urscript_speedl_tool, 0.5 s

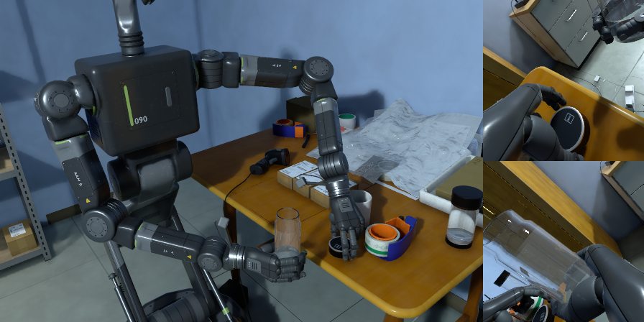R 102 651 835, 91 4 40, 41 0 -91, 22, tips 15 24 122, 20 66 123, 4 56 123, -12 60 120, -27 85 110. L 229 704 917, 1 100 1, -19 -1 98, 80, tips 15 2 125, 23 -93 125, 6 -94 125, -10 -40 61, -22 -41 54. Camera 725, -3 42 91, 100 7 0

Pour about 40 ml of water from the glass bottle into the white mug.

speedl(in_tool([0.000, 0.000, 0.000, 0.00, 0.00, 0.00]), a=5) # right
rq_move(236) # right
set_thumb([0.000, 0.000, 0.000]) # right
set_index([0.000, 0.000, 0.000]) # right
set_middle([0.000, 0.000, 0.000]) # right
set_ring([0.000, 0.000, 0.000]) # right
set_little([0.000, 0.000, 0.000]) # right
speedl(in_tool([0.000, -0.001, -0.048, 0.00, 0.01, 0.00]), a=5) # left
rq_move(44) # left
set_thumb([0.000, 0.000, 0.000]) # left
set_index([0.000, 0.000, 0.000]) # left
set_middle([0.000, 0.000, 0.000]) # left
set_ring([0.000, 0.000, 0.005]) # left
set_little([0.001, 0.001, 0.008]) # left
